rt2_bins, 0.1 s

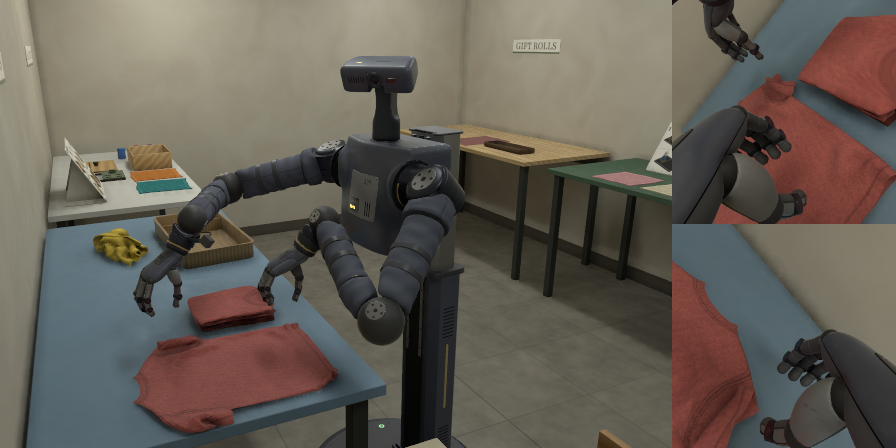R 619 -119 114, 0 0 -100, 98 20 0, 50, tips 15 15 125, 21 79 125, 4 80 125, -12 80 122, -27 82 109. L 357 9 127, 0 0 -100, -89 46 0, 43, tips 15 -18 124, 21 -76 125, 4 -76 125, -12 -77 122, -28 -79 109. Base. Camera 905 1227 724, -48 -83 -30, -87 50 -1

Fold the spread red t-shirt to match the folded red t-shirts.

0 130 129 119 128 128 128 122 128 128 128 128 128 128 128 128 128 128 128 128 128 128 128 122 115 116 127 127 132 140 128 128 128 128 128 128 128 128 128 128 128 128 128 128 128 128 128 128
